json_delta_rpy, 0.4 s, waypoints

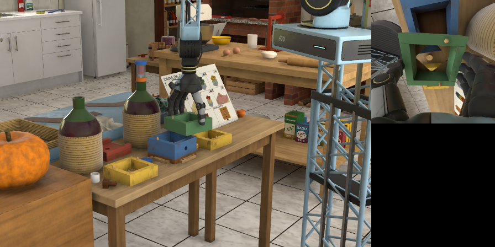R 319 -493 154, 0 0 -100, 30 -95 0, 134, tips 0 -81 176, 30 76 178, 0 76 178, -30 76 178. Base. Camera 1169 1483 752, -38 -88 -28, -92 39 1

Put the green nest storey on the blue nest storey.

{"arm": {"position": {"x": 61.8, "y": 20.9, "z": -0.6}, "rotation": {"roll": 0.1, "pitch": 0.2, "yaw": 11.1}, "grip": 0.78, "thumb": {"thumb_x": 0.0, "thumb_y": 33.5, "thumb_z": 3.2}, "index": {"index_x": 0.0, "index_y": -17.4, "index_z": 2.1}, "middle": {"middle_x": 0.0, "middle_y": -17.4, "middle_z": 2.1}, "ring": {"ring_x": 0.0, "ring_y": -17.6, "ring_z": 2.1}}}
